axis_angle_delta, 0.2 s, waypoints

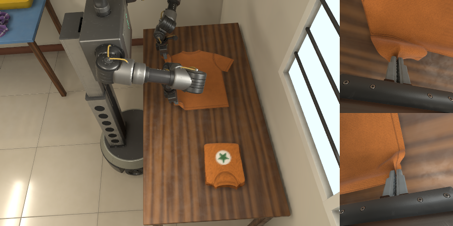R 355 -117 52, 22 0 -98, 0 -100 0, 3. L 306 219 92, 8 0 -100, 0 -100 0, 3. Base. Camera 329 -1057 1427, -1 53 -85, 100 -5 -4

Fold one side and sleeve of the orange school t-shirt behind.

right position: 1.1 0.0 0.6; rotation: 0.05 1.00 0.00 4.9
left position: 2.4 0.0 1.3; rotation: 0.00 1.00 0.00 2.2; gripper: 0.3
base: 0.0 0.0 0.0
